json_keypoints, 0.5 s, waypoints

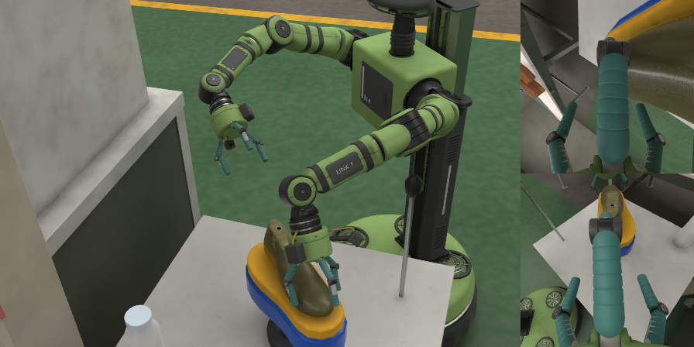R 582 154 969, -3 89 -45, 88 23 42, 102. L 591 537 870, 5 56 -83, 4 -83 -56, 102. Camera 1003 1284 1839, -29 -74 -60, -91 41 -6
{"right": {"points": [585.1, 46.8, 1022.8, 528.7, 140.0, 943.7, 635.5, 168.5, 995.0]}, "left": {"points": [585.0, 469.8, 969.1, 593.9, 486.4, 835.8, 588.6, 587.5, 903.8]}}

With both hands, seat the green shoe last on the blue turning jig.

{"right": {"points": [584.9, 46.6, 1023.0, 528.5, 139.7, 943.9, 635.3, 168.2, 995.2]}, "left": {"points": [547.2, 423.5, 1063.8, 556.0, 440.0, 930.5, 550.8, 541.1, 998.5]}}
